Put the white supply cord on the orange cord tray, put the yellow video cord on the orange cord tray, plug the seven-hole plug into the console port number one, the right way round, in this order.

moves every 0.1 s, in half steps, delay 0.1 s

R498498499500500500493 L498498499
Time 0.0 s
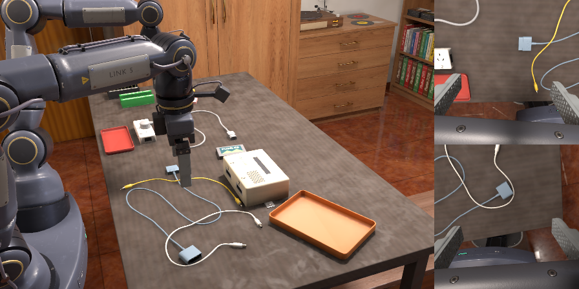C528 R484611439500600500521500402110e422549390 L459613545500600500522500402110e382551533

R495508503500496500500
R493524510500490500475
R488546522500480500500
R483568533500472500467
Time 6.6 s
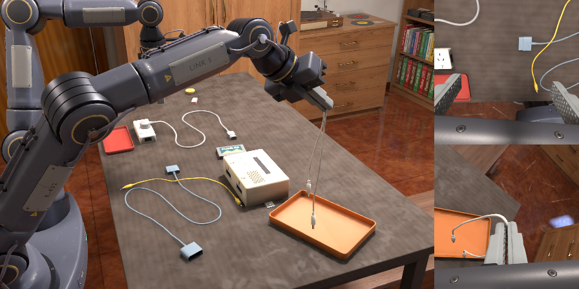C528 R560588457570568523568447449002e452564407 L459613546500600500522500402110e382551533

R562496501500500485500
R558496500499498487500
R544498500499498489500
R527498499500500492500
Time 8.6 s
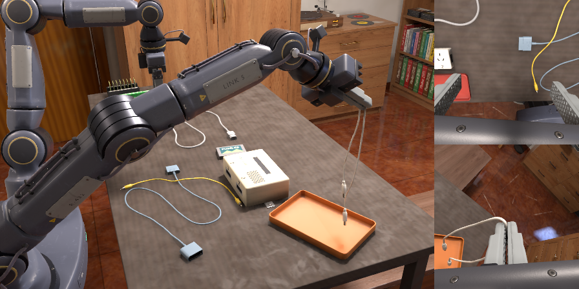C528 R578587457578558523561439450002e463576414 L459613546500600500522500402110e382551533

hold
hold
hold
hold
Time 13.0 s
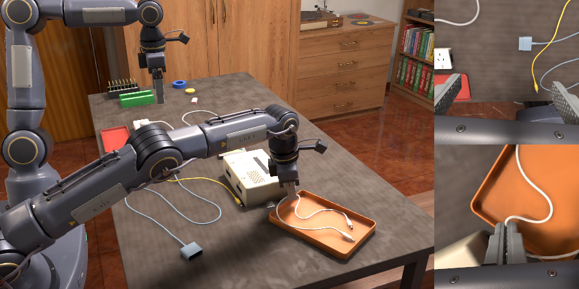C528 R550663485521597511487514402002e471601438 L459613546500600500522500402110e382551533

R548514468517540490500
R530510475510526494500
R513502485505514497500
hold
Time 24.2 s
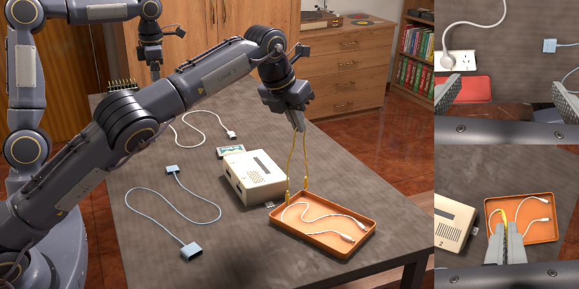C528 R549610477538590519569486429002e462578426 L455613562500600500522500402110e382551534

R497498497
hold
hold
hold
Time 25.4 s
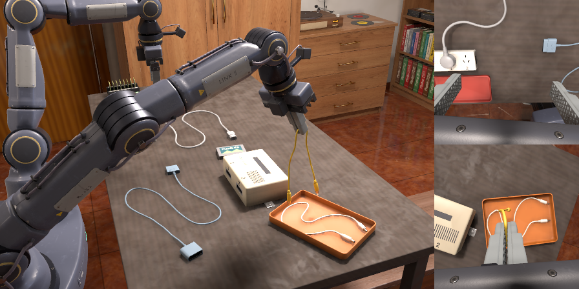C528 R550611476539590519569485429002e462578425 L455613562500600500522500402110e382551534

hold
hold
hold
hold
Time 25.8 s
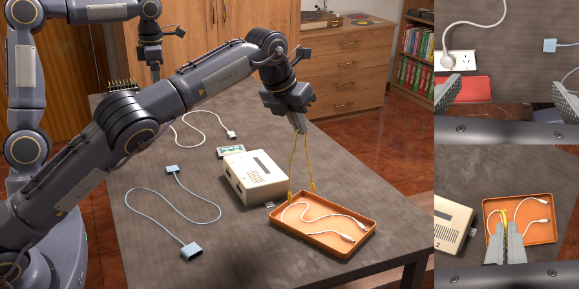C528 R550611476539590519569485429002e462578425 L455613562500600500522500402110e382551534

hold
hold
hold
hold
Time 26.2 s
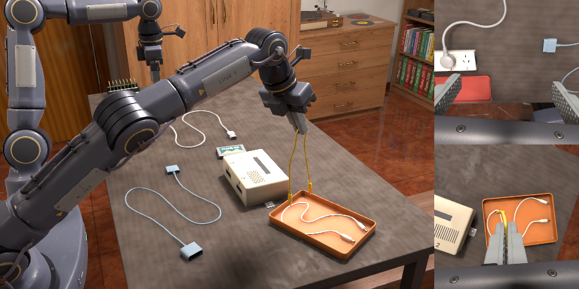C528 R550611476539590519569485429002e462578425 L455613562500600500522500402110e382551534

hold
hold
hold
hold
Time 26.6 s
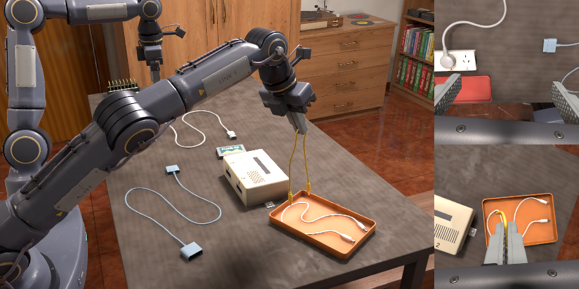C528 R550611476539590519569485429002e462578425 L455613562500600500522500402110e382551534

hold
hold
hold
hold
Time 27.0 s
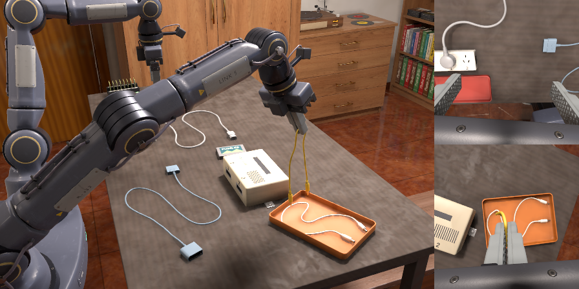C528 R550611476539590519569485429002e462578425 L455613562500600500522500402110e382551534

R499502498
R499514498498500501500
R501530496496500505500
R510550486496500507500
R521564475496500505500
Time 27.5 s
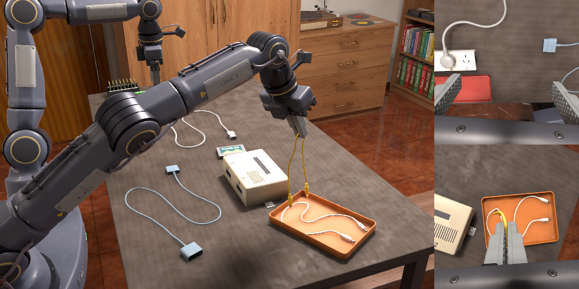C528 R550614476537591517569485429002e463580426 L455613562500600500522500402110e382551534

R536562460496502499500
R547554451497502495500
R550542445498500491500
R553540444499500489500
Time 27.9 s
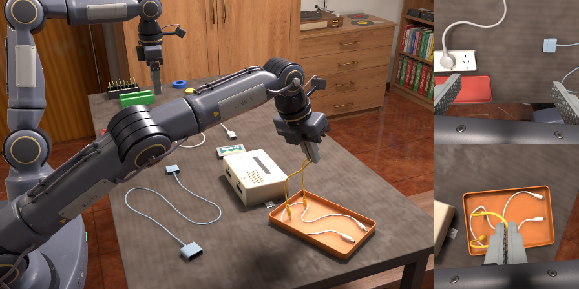C528 R558628469537592515568484429002e468585424 L455613562500600500522500402110e382551534

R552544448499502489500
R548552453499502489500
R545558458499500489500
R544566462500500492500
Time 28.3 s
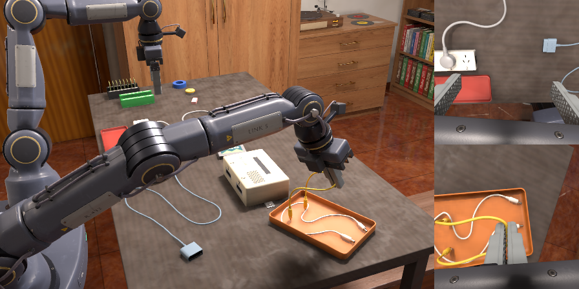C528 R570638458544589513567478429002e472591419 L455613562500600500522500402110e382551534

R539570473500502492500
R531574484500502492500
R516574502
R502570517502500501500
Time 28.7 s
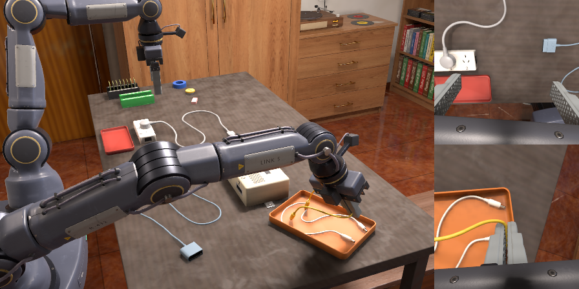C528 R579654452549586513565474428002e477600417 L455613562500600500522500402110e382551534

R492554523501500502500
R489532518501498504500
R490512512
R495502503500500500500
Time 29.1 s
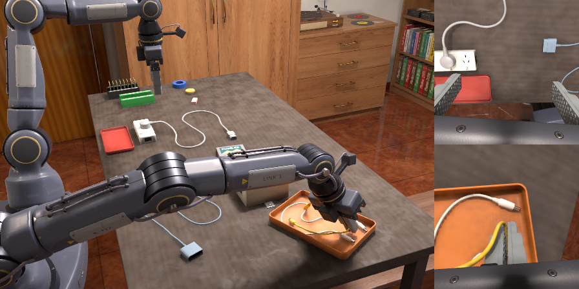C528 R579666456547587514566476428002e478606419 L455613562500600500522500402110e382551534

hold
hold
hold
hold
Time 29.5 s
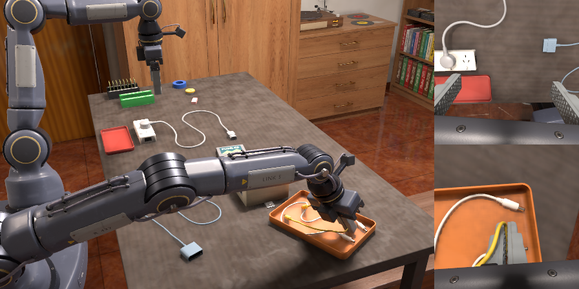C528 R578667457547587514566476429002e478606419 L455613562500600500522500402110e382551534

R496500499
hold
R496498499
hold
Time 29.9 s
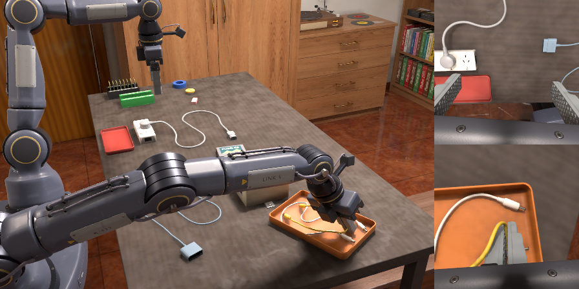C528 R578667457547587514566476429002e478606419 L455613562500600500522500402110e382551534

hold
hold
hold
hold
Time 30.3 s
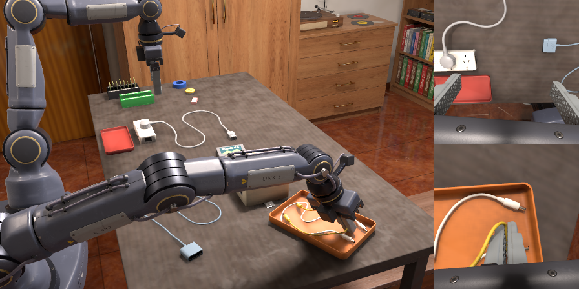C528 R578667457547587514566476429002e478606419 L455613562500600500522500402110e382551534

hold
hold
hold
hold
